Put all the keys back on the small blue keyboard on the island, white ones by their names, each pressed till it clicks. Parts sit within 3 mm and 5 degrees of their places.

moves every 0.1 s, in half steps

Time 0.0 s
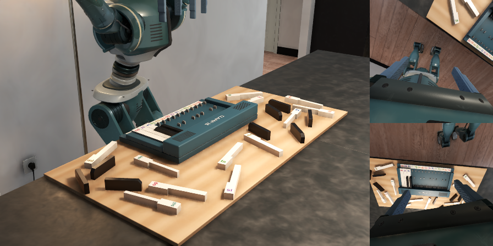C524 R491563591500600501537499593110e421533591 L516576671500600499462499407110e543534740

hold
R500502500 L500502500
Re497496496 Le504494499
Re495488493 Le506486501
Re494484489 Le508478501
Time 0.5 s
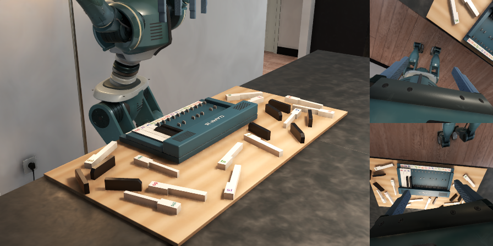C524 R491564591500600501537499593110e420532590 L516576671500600499462499407110e543533740

Re494482489 Le510478500
Re494482489 Le510476500
Re494482489 Le508478499
R500500500e496486490 L500500500e506482499
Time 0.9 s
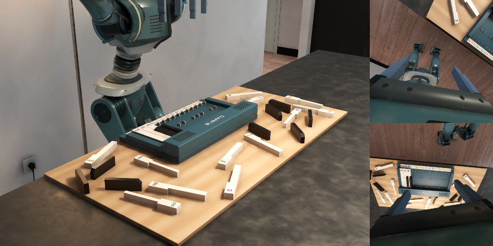C524 R491564591500600501537500593110e419528588 L516576671500600499463499407110e545528740

Re497490494 L500498500e504488499
hold
hold
hold
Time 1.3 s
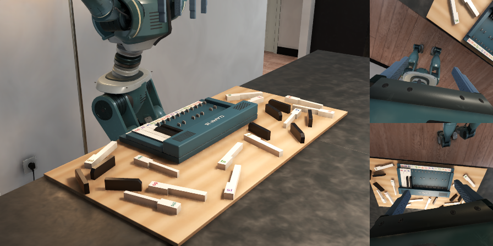C524 R491564591500600501537499593110e419527587 L516576671500600499463499407110e546526740

hold
hold
B502497497
B506492493
B510485488
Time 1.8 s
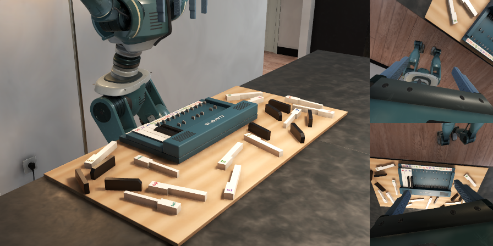C524 R490563589500600500538500592110e418527586 L516575668500600499461499408110e546526738

B513480483
B516475478
B519471475
B522467472
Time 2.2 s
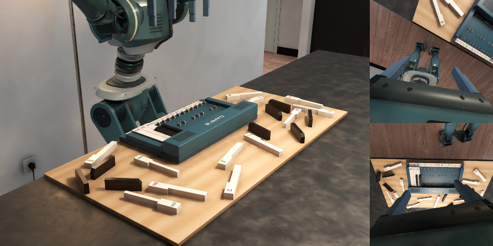C524 R485563573500600500544500590110e414527576 L516575651500600499455499411110e551526720

B523465470
B524463468
B524462468
B525462467
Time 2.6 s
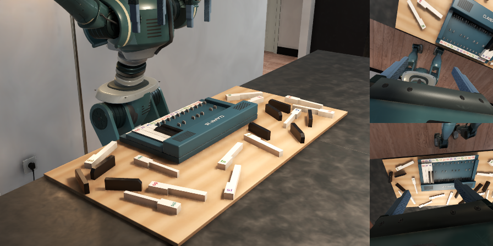C524 R476563552500600501553499585110e405527562 L514575626500600499447499415110e555526693

B524463468
B523465470
B521468472
B518471475
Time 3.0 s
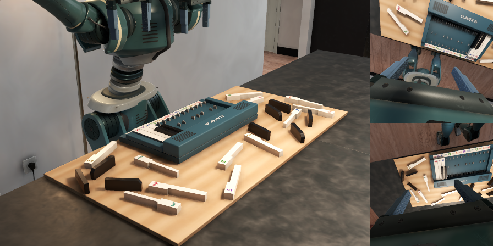C524 R466564533500600501560499580110e396527549 L510575604500600499440499420110e557526666

B516476479
B513481484
B509486488
B505491493
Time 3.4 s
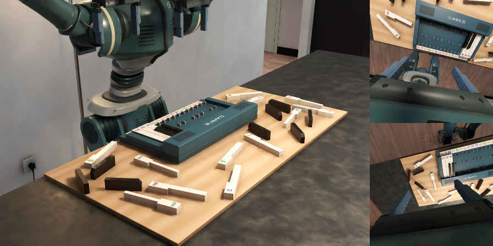C524 R460564524500600501563499577110e390527542 L507576592500600499436499423110e557526651

hold
hold
hold
hold
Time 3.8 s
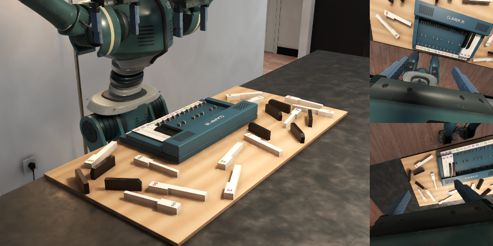C524 R460563524500600501563500577110e390527542 L507575593500600499436499423110e556526649

hold
hold
hold
R496516499500500500460 L506504501500500500460
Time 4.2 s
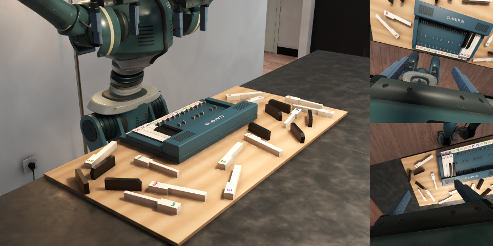C524 R460564524500600501563500577108e390527542 L507575592500600499436499423109e557526649

R487536494500500500460 L515508504500500500460
R476562488500500500460 L536520510500500500460
R469582485500500500460 L557530515500500500460
R467592485500500500460 L572536518500502500460
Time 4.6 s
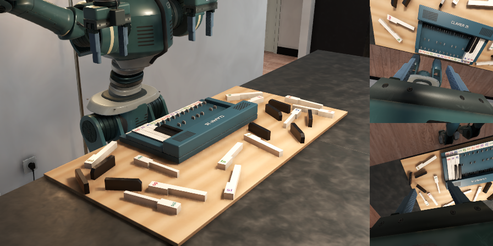C524 R454578521500600501564499577072e384537538 L516580595500600499436499423073e561530653

R467590485500500500460 L576538518500502500462
R467586485500500502460e471592485 L576540520
R471580487e473548507 L570538519502500500500e528528544
R473574486e472504525 L566534519
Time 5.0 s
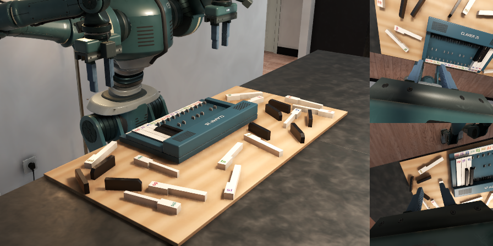C524 R449596518500600501563499577036e378555535 L532588598499600499436499424040e569538663

R472572489 L564532518
R467578487500500500500 L578540519500502500500
R465588484 L597550524
R471578485500504500500 L610556528
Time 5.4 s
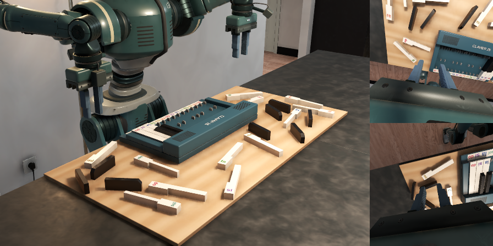C524 R442613515500600501564499577028e373551542 L550597603499600499435499424040e574545673

R483556485498510500500 L612558528500502500500e517542554
R502532477498528500500 L612558528
R519516468500548500500 L612558528502502498500
R533510458500570502500 L612560528
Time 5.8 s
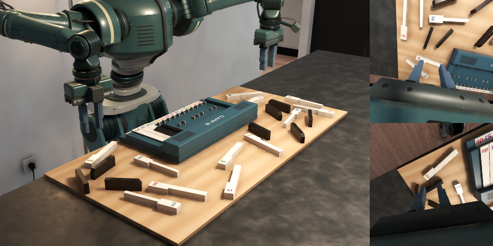C524 R444619509500600501581499558028e374552539 L574610609500600500434500425040e577555683

R542510448500586502500 L612558528
R547512443500596500500 L610556528500502500500
R549510441498600500500 L608554526
R548510439498602500500 L595550522e502518502
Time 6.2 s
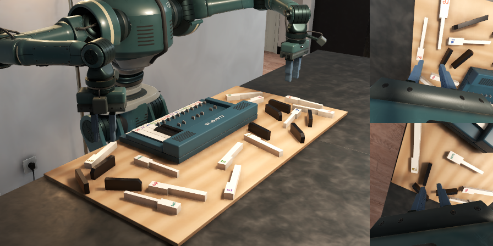C524 R454621497500600501600500493028e383571528 L597622615499600500433499426040e578562688

R548512439498602500500e571602462 L578542519
R547512441498602500500 L551524512500502498500
R547510441498602500500e576548471 L527512506
R547510439498602500500e569526476 L510504500
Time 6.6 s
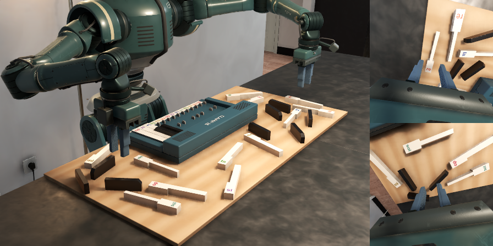C524 R464623485500600501568501427028e399589521 L606626617500600500433500426040e579564687

R547510439496600501500e569508476
R548510439496600501500e570504480 L500500500
R547510439496600499500
R545516442496596499500
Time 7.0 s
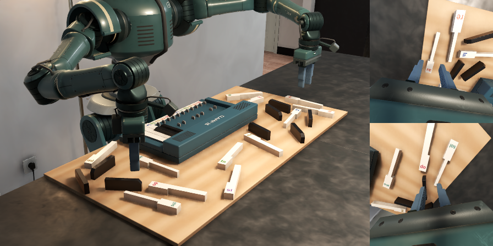C524 R474625472500600501502501400028e414591516 L606627617500600500433500426040e579564687

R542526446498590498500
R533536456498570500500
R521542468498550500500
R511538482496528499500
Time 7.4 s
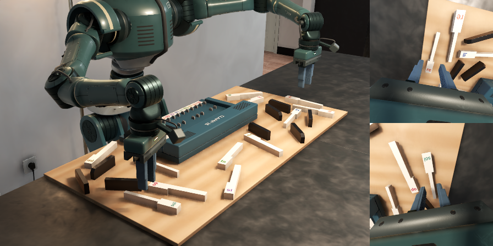C524 R481633465500600501458501409028e427593515 L606627617500600500433500426040e579564687

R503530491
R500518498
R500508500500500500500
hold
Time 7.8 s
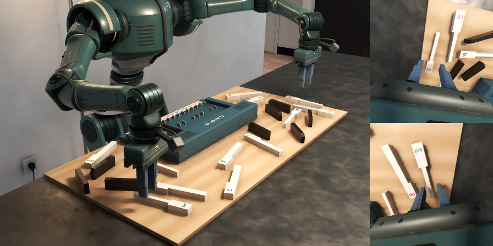C524 R481636464500600500455500410028e427594516 L606627617500600500433500426040e579564687

hold
hold
R523500494
R547500488500498500500
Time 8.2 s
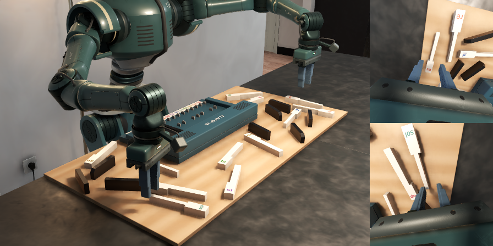C524 R484636463500600500456500410028e429594516 L606626617500600500433500426040e579564687

R558500484
R552500485500498500500
R531500493
R512500498
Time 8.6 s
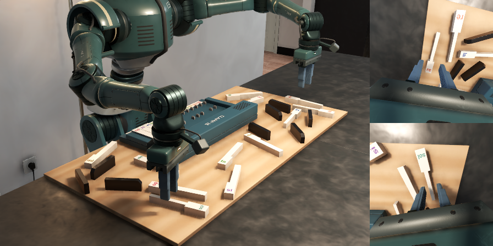C524 R493636461500600501457501410028e442591516 L606627617500600500433500426040e579564687

hold
hold
R519510495
R535520492
R532522495
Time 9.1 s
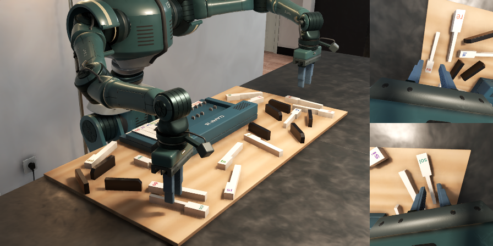C524 R497638460500600500457501410028e448590517 L606627617500600500433500426040e579564687

R510520498498500500500
R500516498498500500500
R498512498
hold
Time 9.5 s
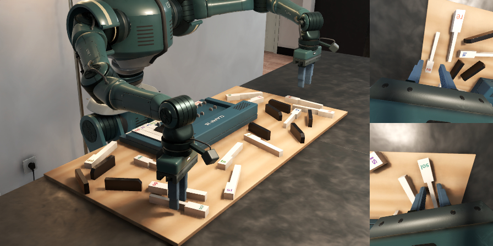C524 R498642460500600500457500410028e450591518 L606626617500600500433500426040e579564687

hold
R500500500500500500472
hold
hold
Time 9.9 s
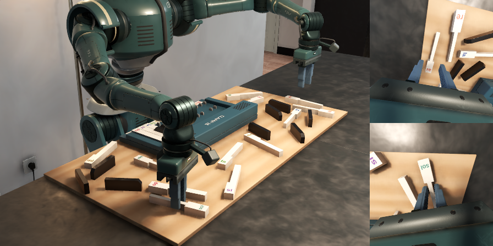C524 R498642460500600500457500410012e450591518 L606627617500600500433500426040e579564687

R500498500
hold
hold
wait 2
R500496500
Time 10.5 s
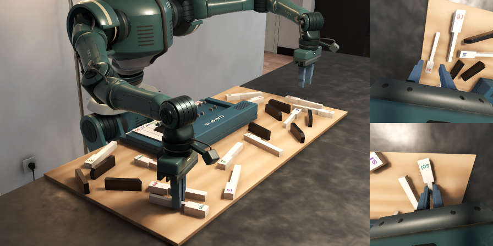C524 R498642460500600500457500410009e450591518 L606627617500600500433500426040e579564687

R500488500
R500476500
R500464500
R500454500
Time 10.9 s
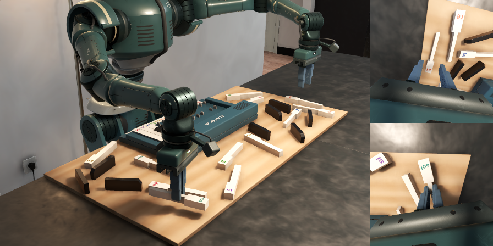C524 R498636460500600500457500410009e449589517 L606627617500600500433500426040e579564687

R500448500
R500450500
R502456502
R502466500
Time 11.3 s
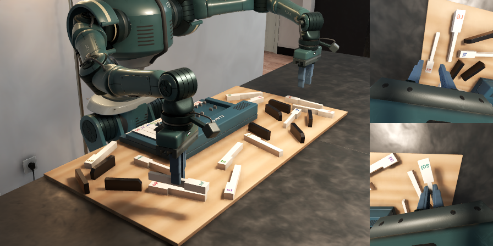C524 R498626460500600500457500410009e449584516 L606627617500600500433500426040e579564687

R500476500
R500488500
hold
hold
